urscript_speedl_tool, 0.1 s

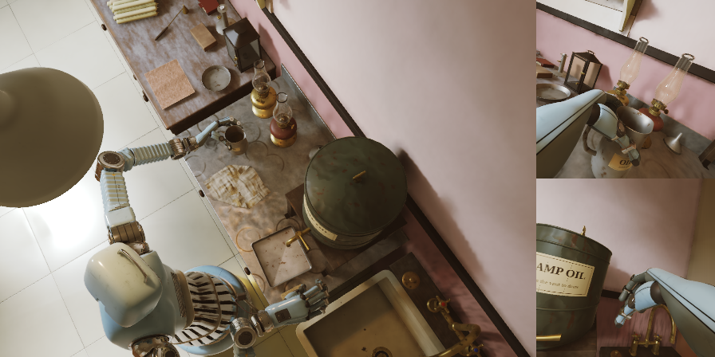R 51 1411 94, 37 75 54, 85 -51 12, 36, tips 17 63 127, 25 115 128, 6 115 127, -11 116 122, -28 119 106. L -235 1711 719, 82 44 -36, -41 2 -91, 78, tips 16 -39 127, 25 -133 128, 6 -134 128, -11 -133 123, -27 -130 106. Camera 1851, -5 95 30, 100 5 0

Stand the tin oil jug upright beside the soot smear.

speedl(in_tool([0.000, 0.000, 0.000, 0.00, 0.00, 0.00]), a=5) # right
rq_move(170) # right
set_thumb([0.000, 0.000, 0.000]) # right
set_index([0.000, 0.000, 0.000]) # right
set_middle([0.000, 0.000, 0.000]) # right
set_ring([0.000, 0.000, 0.000]) # right
set_little([0.000, 0.000, 0.000]) # right
speedl(in_tool([-0.093, -0.015, 0.035, 0.00, 0.00, 0.00]), a=5) # left
rq_move(106) # left
set_thumb([0.000, 0.000, 0.000]) # left
set_index([0.000, 0.000, 0.000]) # left
set_middle([0.000, 0.000, 0.000]) # left
set_ring([0.000, 0.000, 0.000]) # left
set_little([0.000, 0.000, 0.000]) # left
